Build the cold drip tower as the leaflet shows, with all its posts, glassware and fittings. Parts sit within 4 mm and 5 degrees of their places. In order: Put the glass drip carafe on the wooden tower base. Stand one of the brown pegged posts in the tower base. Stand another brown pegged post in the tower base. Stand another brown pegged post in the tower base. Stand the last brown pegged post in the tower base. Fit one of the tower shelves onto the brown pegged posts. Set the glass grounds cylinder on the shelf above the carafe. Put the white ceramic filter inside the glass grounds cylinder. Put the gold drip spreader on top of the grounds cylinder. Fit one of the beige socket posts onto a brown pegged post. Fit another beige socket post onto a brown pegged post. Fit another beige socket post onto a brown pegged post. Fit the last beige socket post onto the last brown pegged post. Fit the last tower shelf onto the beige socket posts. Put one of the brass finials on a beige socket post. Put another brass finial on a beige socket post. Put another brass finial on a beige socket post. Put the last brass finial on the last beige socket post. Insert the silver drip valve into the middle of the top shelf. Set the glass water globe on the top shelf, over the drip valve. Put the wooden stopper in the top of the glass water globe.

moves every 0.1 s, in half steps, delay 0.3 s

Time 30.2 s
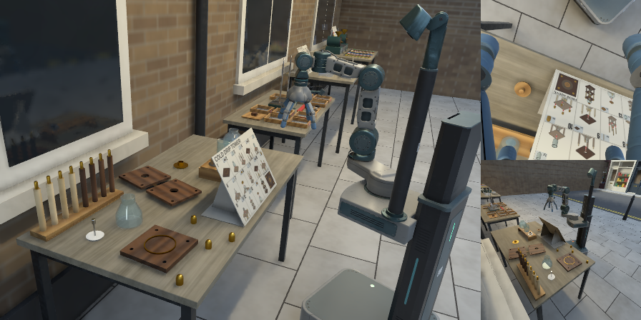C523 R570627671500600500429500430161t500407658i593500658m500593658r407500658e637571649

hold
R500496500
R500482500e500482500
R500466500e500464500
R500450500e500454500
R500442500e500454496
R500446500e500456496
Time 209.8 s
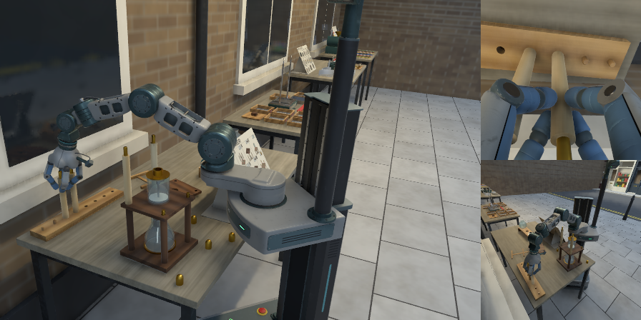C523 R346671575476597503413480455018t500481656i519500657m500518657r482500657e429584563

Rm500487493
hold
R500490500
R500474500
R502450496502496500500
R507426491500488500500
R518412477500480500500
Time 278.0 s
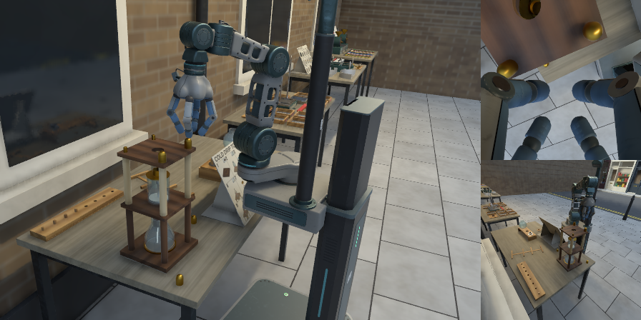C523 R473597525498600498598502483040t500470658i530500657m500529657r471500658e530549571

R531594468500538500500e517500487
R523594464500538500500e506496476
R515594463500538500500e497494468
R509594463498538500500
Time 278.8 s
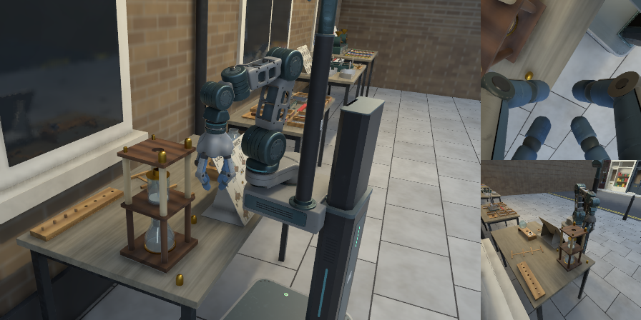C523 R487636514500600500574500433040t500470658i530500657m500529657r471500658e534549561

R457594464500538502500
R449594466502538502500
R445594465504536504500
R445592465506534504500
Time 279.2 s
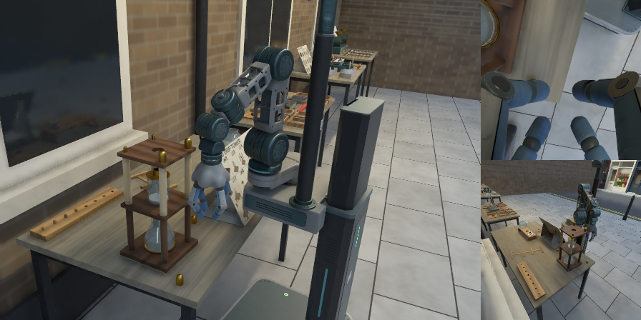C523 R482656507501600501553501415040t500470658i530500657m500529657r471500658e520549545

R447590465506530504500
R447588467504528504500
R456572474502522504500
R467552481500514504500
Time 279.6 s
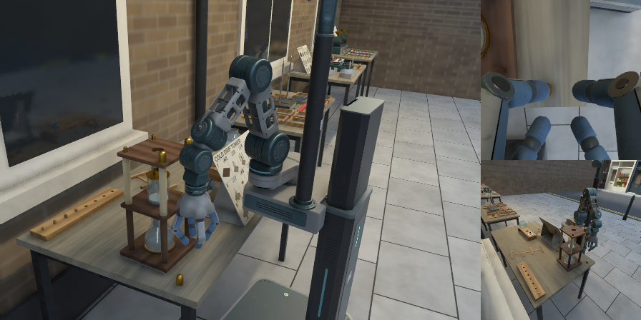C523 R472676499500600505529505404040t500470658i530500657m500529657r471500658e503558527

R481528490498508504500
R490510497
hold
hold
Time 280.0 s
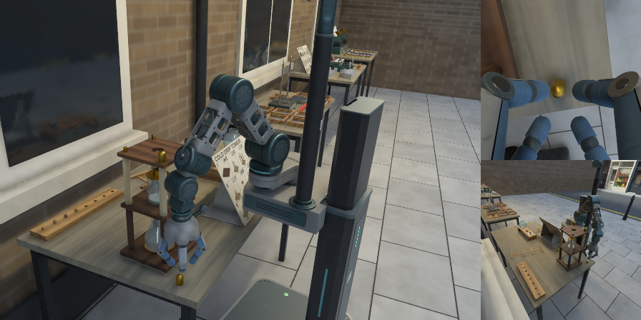C523 R464690495499600507515507401040t500470658i530500657m500529657r471500658e495567519

hold
R500512500
R500528502
R500546502
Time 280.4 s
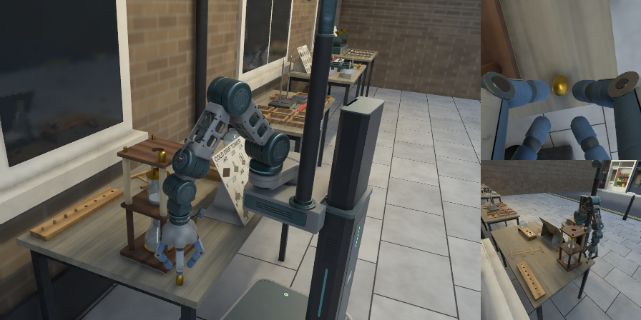C523 R463690494499600507514507401040t500470658i530500657m500529657r471500658e495567519

R500556504500500500500
R502552504
R502538502
R500518502
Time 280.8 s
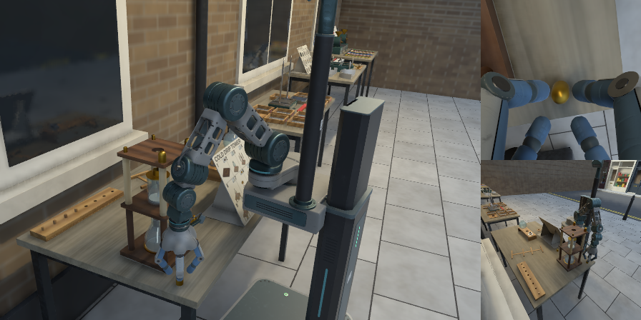C523 R463699495499600507514507401040t500470658i530500657m500529657r471500658e491572516

hold
R500500500
Rt500507500i495500500m500494500r506500500
Rt500513500i489500500m500488500r512500500
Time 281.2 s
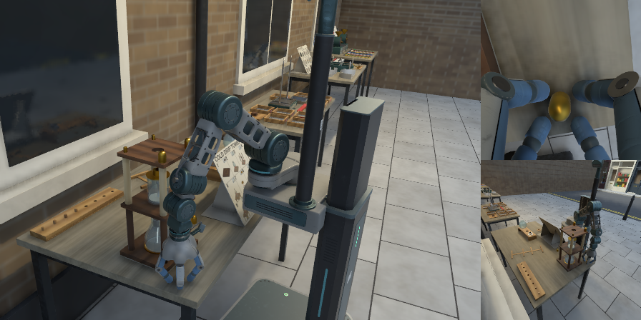C523 R463704495499600507514507401040t500470658i530500657m500529657r471500658e489575514

Rt500513500i489500500m500488500r512500500
Rt500506500i488500501m500489500r511500500
Rt500499499i495500500m500500499r501500499
Rt500505497i498500498m500495497r505500497
Rt500509496i494500495m500490495r510500495
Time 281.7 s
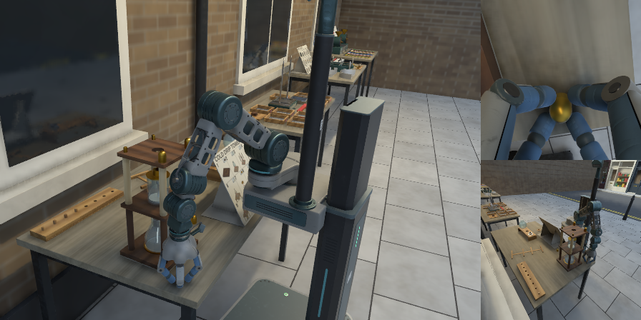C523 R463704495499600507514507401021t500481659i520500657m500520658r480500658e489575514

Rt500511496i489500493m500486493r514500493
Ri488500494m500485493r514500493
hold
Ri489500495m500486494
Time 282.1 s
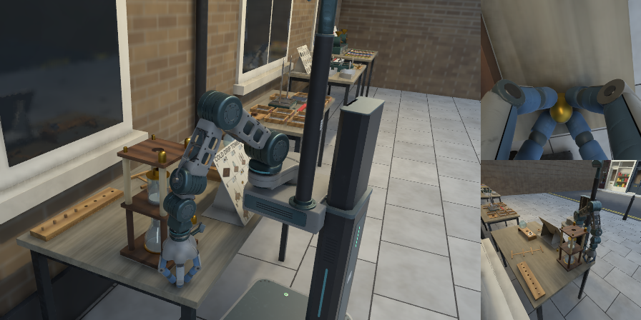C523 R463704495499600507514507401019t500482658i519500657m500520658r481500658e489575514

hold
hold
R500482500500502500500
R500462500500506500500
R500434500500514500500
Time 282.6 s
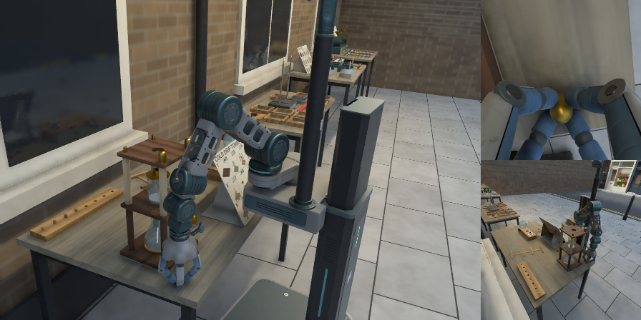C523 R463704495499600507514507401018t500482658i519500657m500520658r481500658e489575514

R500414502500522500500e540448527
R498398500500528500500
R500394498500532500500
R498392500500536498500
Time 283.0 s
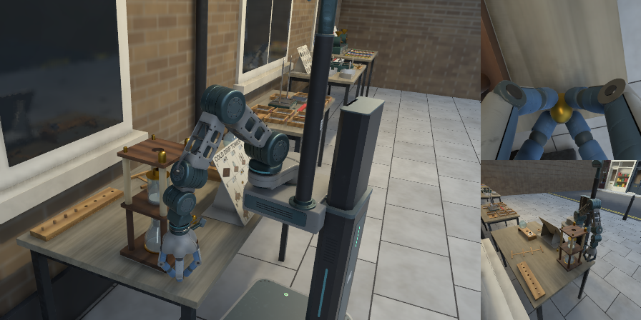C523 R463694495499600507507507400018t500482658i519500657m500520658r481500658e494567518

R496392500500536498500
R496392496500536500500
R495392494500538500500
R493392493500538498500
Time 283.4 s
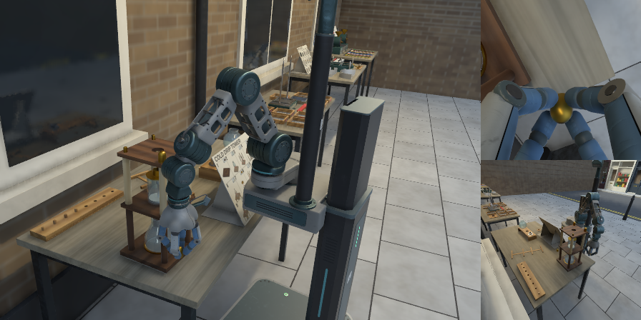C523 R463672495501600506484506402018t500482658i519500657m500519658r481500658e504557527

R489392491500538498500
R487394489500538500500
R483394485500536500500e510500499
R473396482500536498500
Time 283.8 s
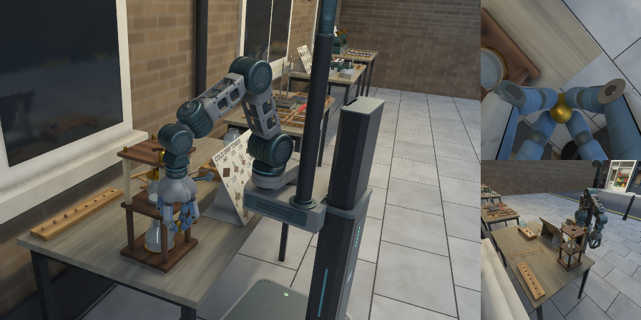C523 R462649494502600505458505409018t500482658i519500657m500519658r481500658e511553533

R466404479500534498500
R459424491500528500500
R457444504500522500500
R455454510500520500500e453512506
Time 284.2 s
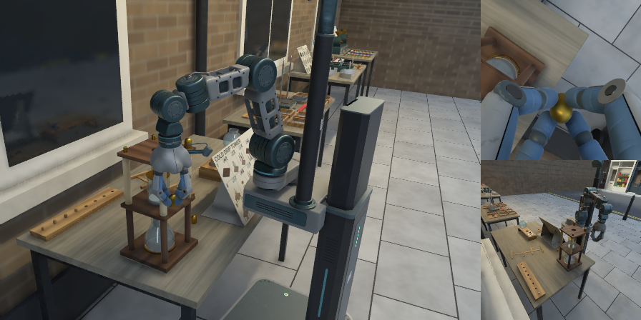C523 R458627490503600504436505424018t500482658i519500657m500519658r481500658e510553532

R442460523500522500500e433512529
R424466544500526500500e425516534
R414470565500528500500e431520528
R418474569500526500500
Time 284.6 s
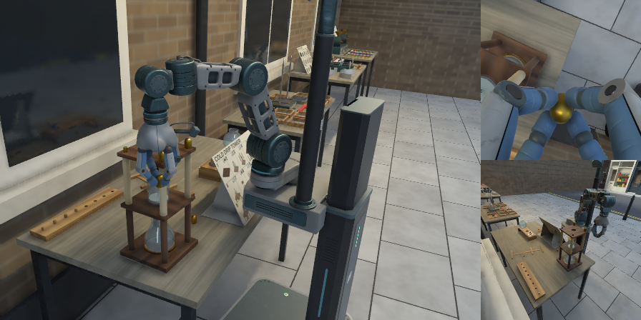C523 R449615491504600503424505435018t500482658i519500657m500519658r481500658e501556534

R430476574500524500500
R435474585500524500500
R444470592498522500500
R456470593500520500500
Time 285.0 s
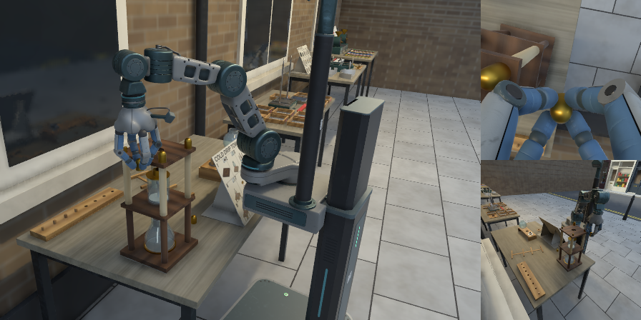C523 R432609503505600503413506451018t500482658i519500657m500519658r481500658e488560540

R467476584500516500500
R474488568500512500500
R484504543500508500500
R492518519
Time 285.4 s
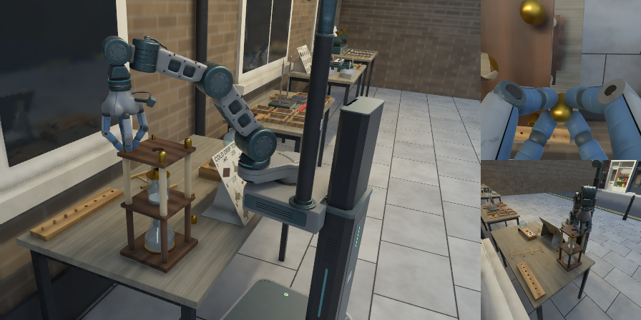C523 R421603522505600502406506465018t500482658i519500657m500519658r481500658e480561549

R498516506t500509496m499486493
R500508500
hold
hold
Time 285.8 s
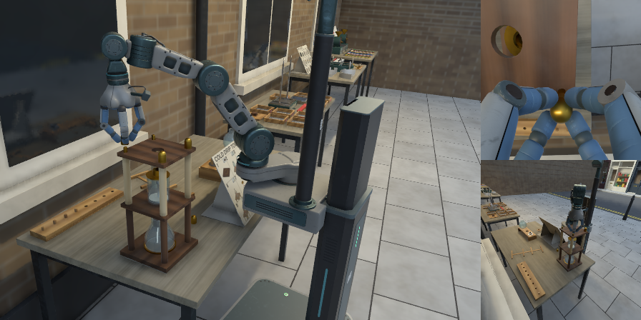C523 R418605530506600501405506469018t500482658i519500657m500519658r481500658e480561552

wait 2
R502500502
R502504502
R500508502
R500510500
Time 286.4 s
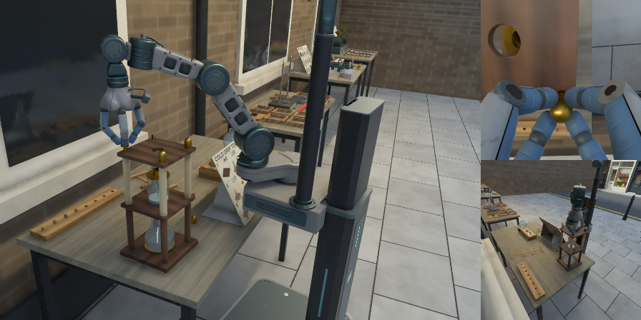C523 R418605530505600501405506469018t500482658i519500657m500519658r481500658e480561552

R500510500
R500510500
R500510500m499486493r513500494
R500512500m499486493
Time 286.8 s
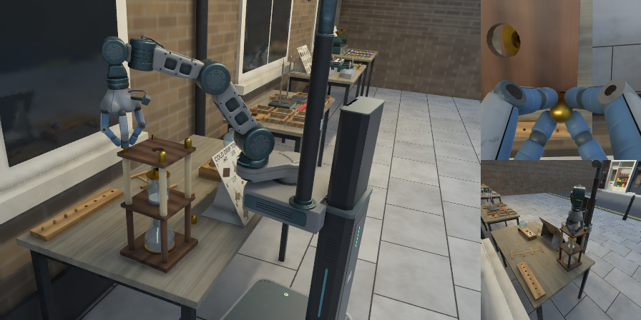C523 R418607530505600501405506469018t500482658i519500657m500519658r481500658e481560552

R500512500m499486493
R500510500m499486493
Ri489500494m499486493
R500500500m499486493
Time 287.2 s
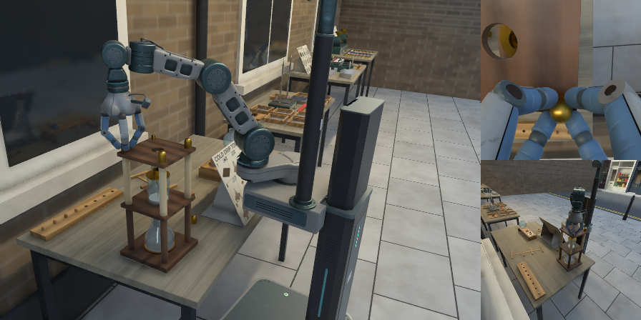C523 R418610530505600501405506469018t500482658i519500657m500519658r481500658e482560552

Rm499486493
Rm499486493
Rm499486493
Ri489500495m499486493
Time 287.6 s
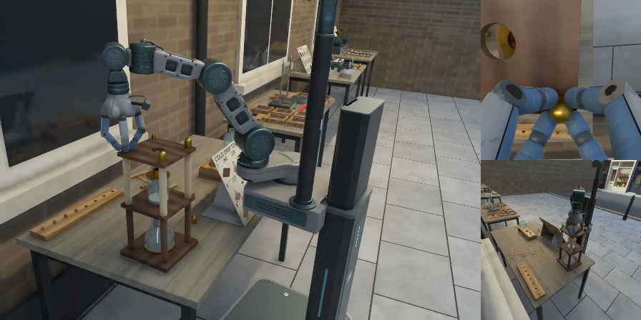C523 R418610530505600501405506469018t500482658i519500657m500519658r481500658e482560552

Rm498486493
Rt500505498i493500497m499491496r508500496
Rt500501499i499500499m500499499r501500499
Rt500498500i502500500m500502500r498500500
Rt500496500i504500500m500504500r496500500
Rt500491500i508500500m500507500r493500500
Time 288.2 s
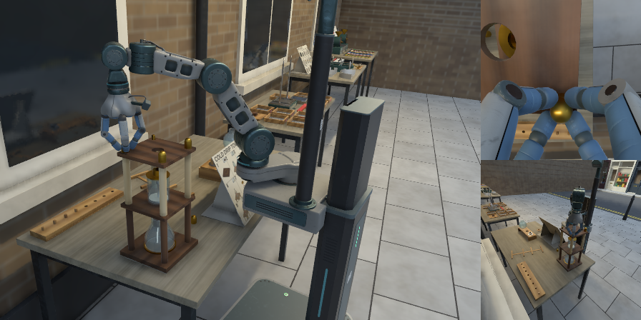C523 R418610530505600501405506469019t500482658i519500657m500520658r481500658e482560552

Rt500491500i508500501m500507500r493500500
Rt500495500i504500501m500504500
Rr498500500
hold
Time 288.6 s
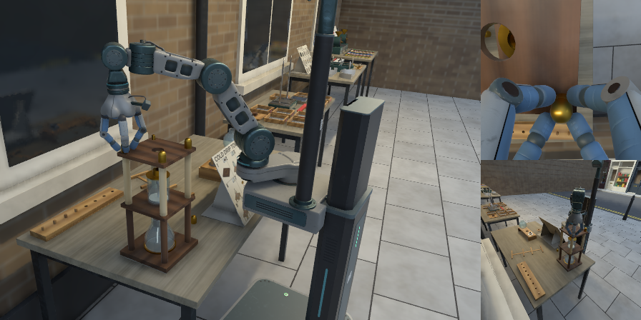C523 R418610530505600501405506469032t500475658i525500657m500525658r475500658e482560552

hold
R500482502t500499500i502500500m500502500r498500500
R500464502
R501454506
R499456516500502502500
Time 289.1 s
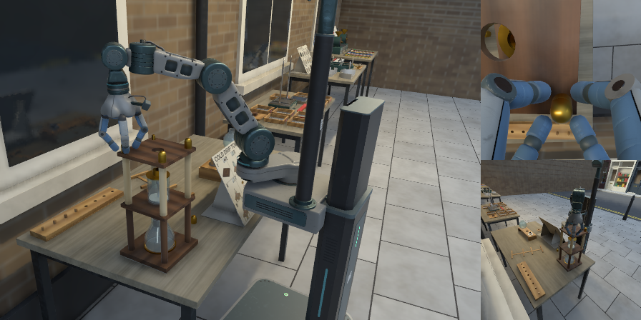C523 R418610530505600501405506469037t500472658i528500658m500528658r472500658e481560552

R493470542499504506500
R488486569497504510500
R486498593497504508500
R483506603500504504500
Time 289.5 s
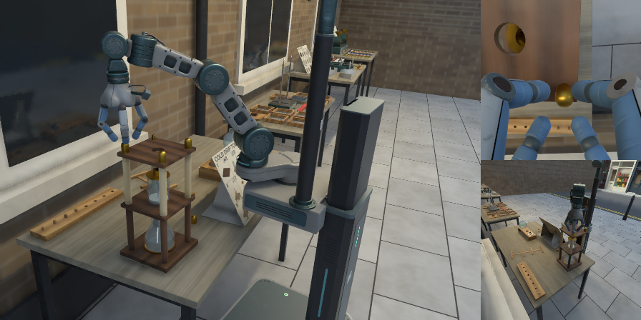C523 R418601532504600501405504470040t500471658i530500658m500530658r470500658e480560554

R481514607500506500500
R483520607500506500500
R489528607500506500500
R493538604500506500500
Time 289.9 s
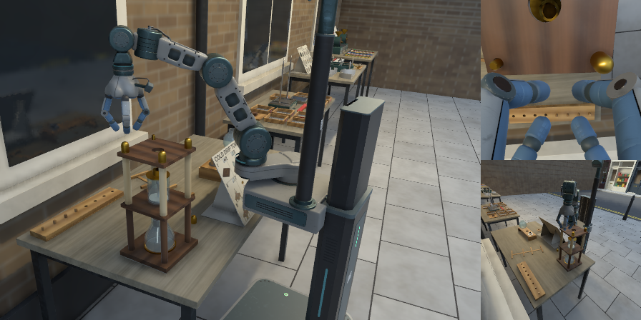C523 R415601552500600500404500473040t500471658i530500658m500530658r470500658e483556565

R498554594500508500500
R503566585500508500500e511498515
R514578573500506500500e514498501
R521586562500506500500
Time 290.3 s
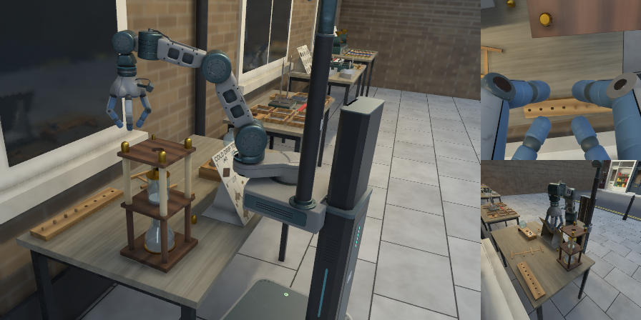C523 R412608573500600500403500477040t500471658i530500658m500530658r470500658e484555574

R528590552502506500500
R535594543502508500500
R546594526502508502500
R553592514502506502500
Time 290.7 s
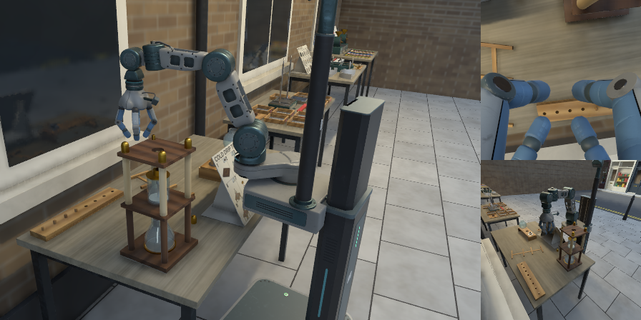C523 R415625588500600499402500482040t500471658i530500658m500530658r470500658e486555576

R560588505500506500500
R564586497500506500500
R569584488500506500500
R574580482
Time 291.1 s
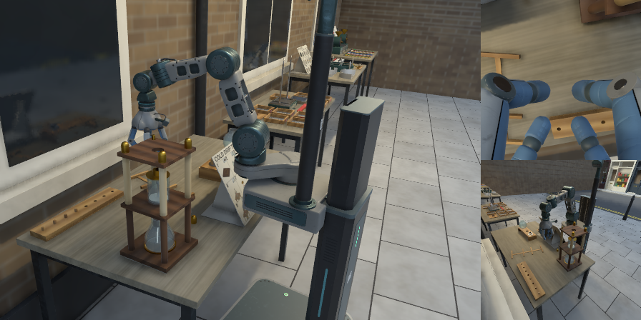C523 R425645594500600500401500487040t500471658i530500658m500530658r470500658e490553576

R574578480502504500500
R572578478502504500500
R574578478500506498500
R572578480e489514493
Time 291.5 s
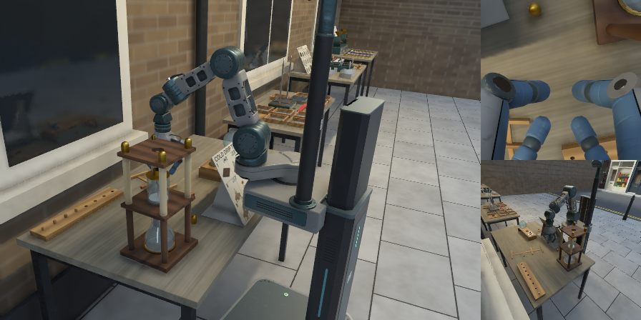C523 R440663591499600500400499491040t500471658i530500658m500530658r470500658e493552574

R570576482501504494500e479520492
R566570479503504490500e471526492
R549554486503502490500e475526492
R533536491501502492500e485522493
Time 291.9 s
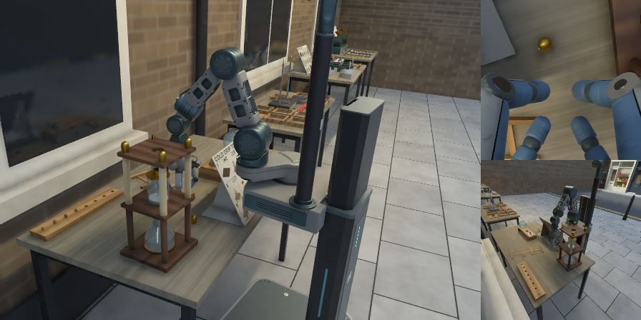C523 R455680587501600500400500494040t500471658i530500658m500530658r470500658e491555573

R518518496
hold
hold
hold
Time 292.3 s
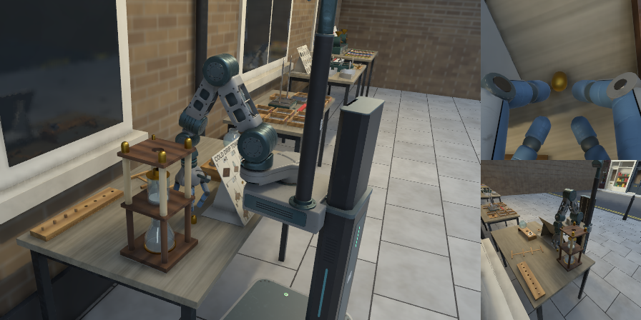C523 R464690584507600501400507496040t500471658i530500658m500530658r470500658e487559572

R500512500
R500528500
R502546500
R502556500
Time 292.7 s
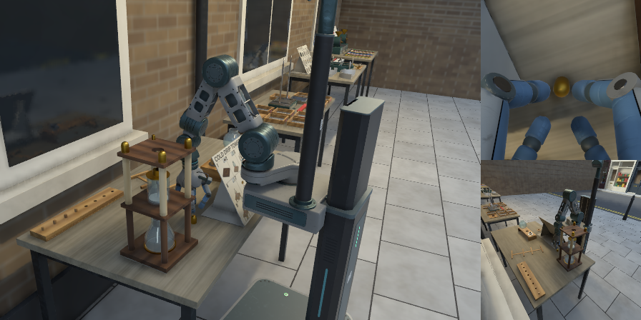C523 R465691584507600501400507496040t500471658i530500658m500530658r470500658e486560572

R502550500
R502536500
R502518500
hold
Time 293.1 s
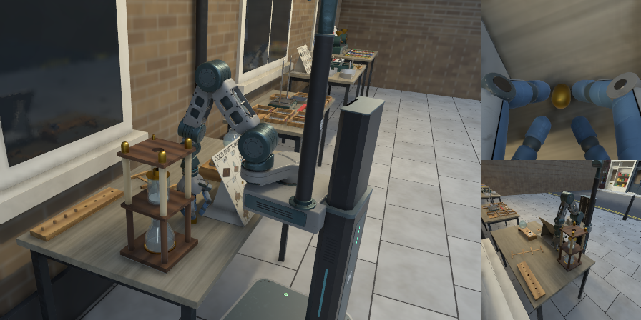C523 R465701584507600501400507496040t500471658i530500658m500530658r470500658e478567576

hold
Rt500507500i493500500m500493500r507500500
Rt500513500i487500500m500487500r513500500
Rt500513500i487500500m500487500r513500500
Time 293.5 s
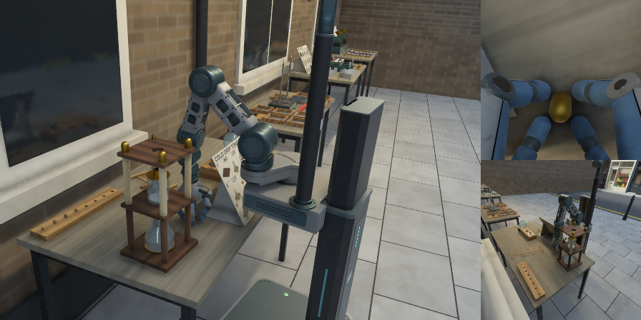C523 R465704584507600501400507496040t500471658i530500658m500530658r470500658e476569577

Rt500503499i496500499m500496499r503500499
Rt500502497i496500496m500494496r504500496
Rt500505495i491500494m500490493r509500494
Rt500507496i490500494m500488493r511500494
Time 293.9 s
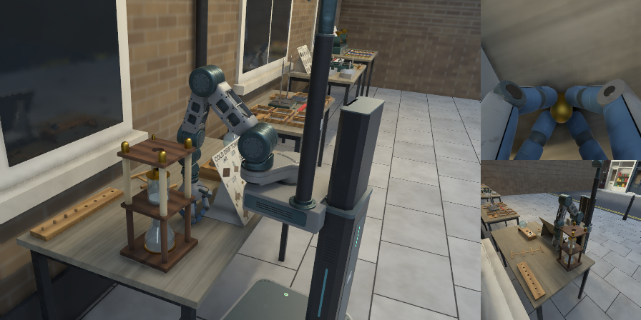C523 R465704584507600501400507496021t500481659i520500659m500521659r480500659e476569577

Rm500490495r509500496
Rt500506498i491500496
hold
hold
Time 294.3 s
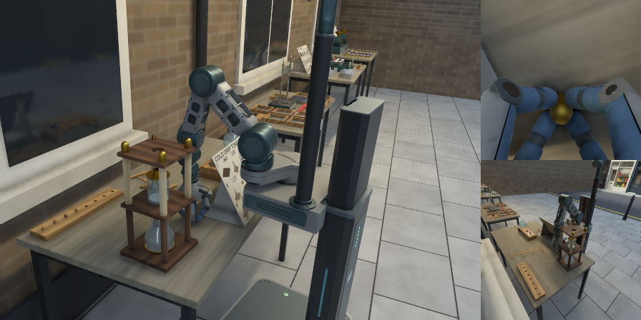C523 R465704584507600501400507496019t500482656i519500656m500520657r481500656e476569577

hold
R500482500
R500462500500502500500
R502434500500506500500
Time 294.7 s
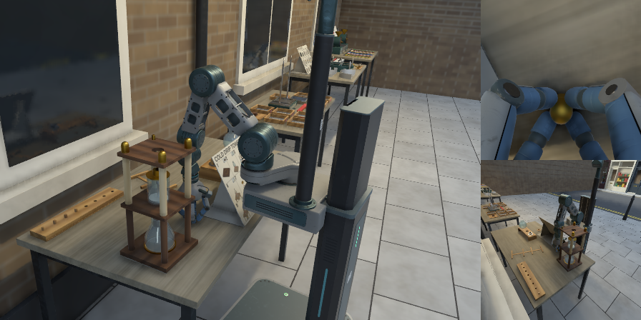C523 R465704584507600501400507496019t500482657i519500656m500520657r481500656e476569577

R500412500500508500500
R500398500500512500500e592444458
R500392498500514500500e598452452
R500390498500514500500e594460454
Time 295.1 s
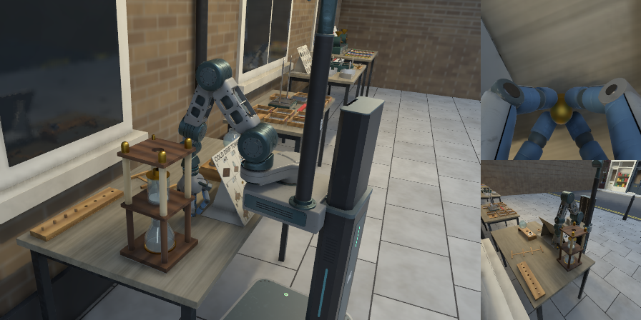C523 R465691584506600501400506499019t500482657i519500656m500520657r481500656e486559573

R500390500500514500500
R498390498500516500500
R498390496500516500500
R498390496498516498500
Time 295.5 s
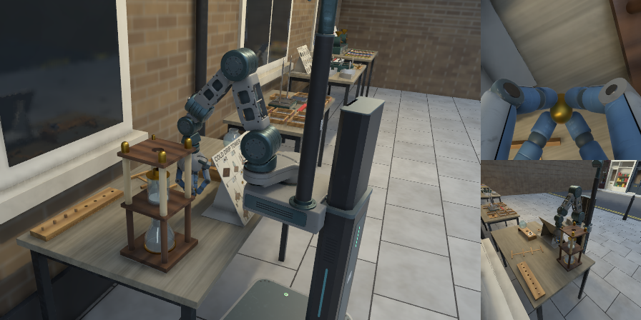C523 R465668584505600500401505509019t500482657i519500656m500520657r481500656e506551563

R496390496498516498500
R493390491500516498500
R489392485500516500500
R486394479500516500500
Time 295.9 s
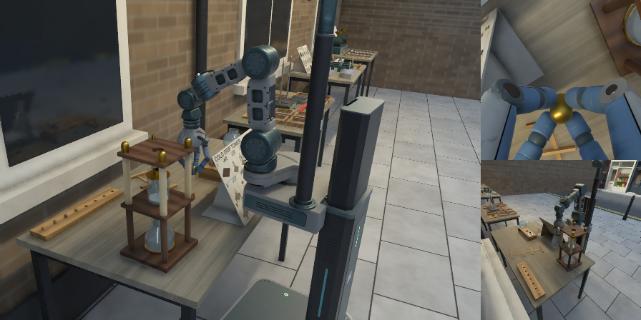C523 R465645583505600499402505521019t500482657i519500656m500520657r481500656e520548557

R482394476498516498500
R478394476498514498500
R474396476498514498500
R466400473500514500500e468500495
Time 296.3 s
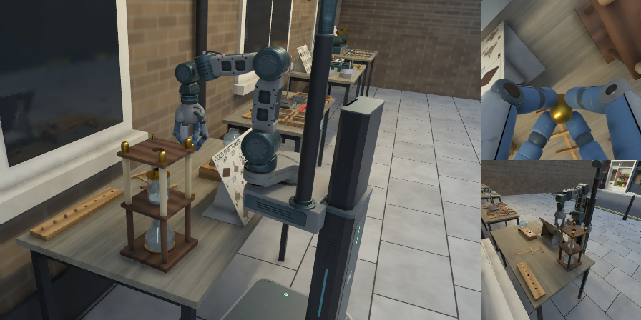C523 R462623579505600499405505532019t500482657i519500656m500520657r481500656e526548555

R456406470500514500500e452502496
R439428461500512500500
R422452453498510500500
R414482451498510500500
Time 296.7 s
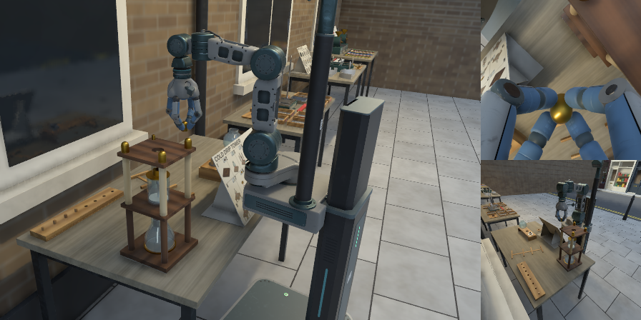C523 R455602573505600499409505541019t500482657i519500656m500520657r481500656e521548555

R418506451498510500500
R437530463500508500500
R460546479500506500500
R481544488
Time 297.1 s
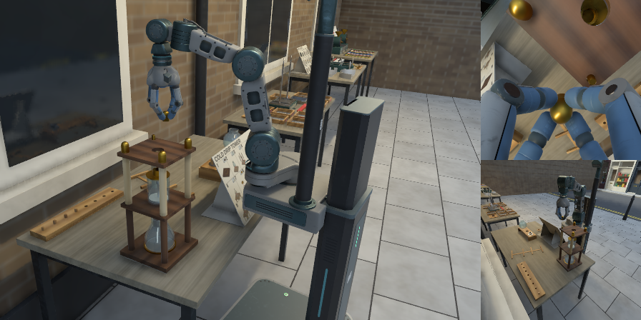C523 R439596563505600498412506548019t500482657i519500656m500520657r481500656e505551556

R494534496
R498520500
hold
hold
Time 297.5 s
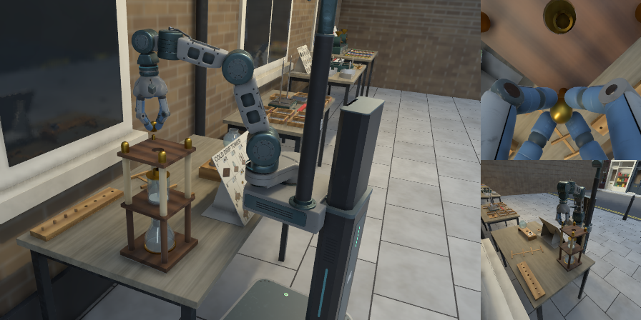C523 R434605560506600498414506550019t500482657i519500656m500520657r481500656e501552555

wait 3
R500502500
R500506500
R500510500
R502510502
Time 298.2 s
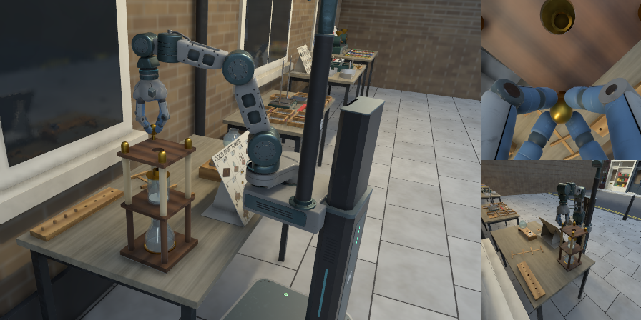C523 R434606560505600498414506550019t500482657i519500656m500520657r481500656e501553554

R502510502
R500512500
R500512500
R500512500
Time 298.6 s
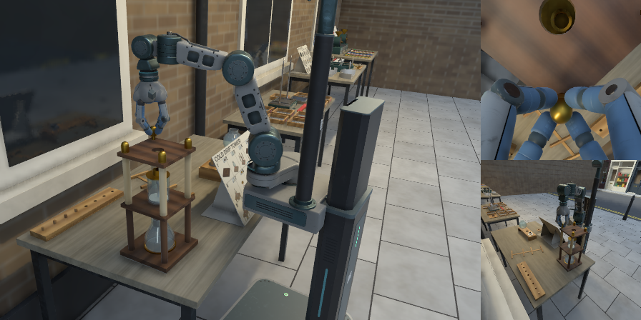C523 R434607560505600498414506550019t500482657i519500656m500520657r481500656e501553554

R500512500
hold
hold
hold
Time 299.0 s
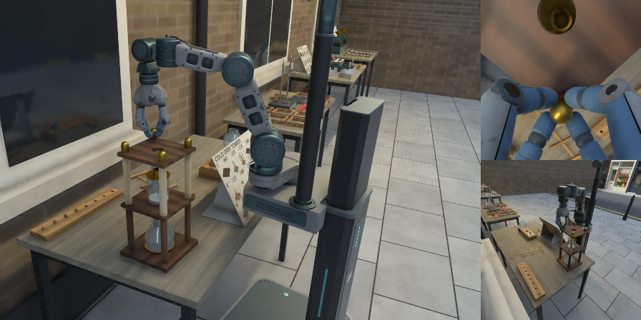C523 R434610560505600498414506550019t500482657i519500656m500520657r481500656e500554552

hold
Rt500504497i494499497m500492496r506499497
Rt500501499i498500499m500497499r502500499
Rt500499500i501500500m500501500r499500500
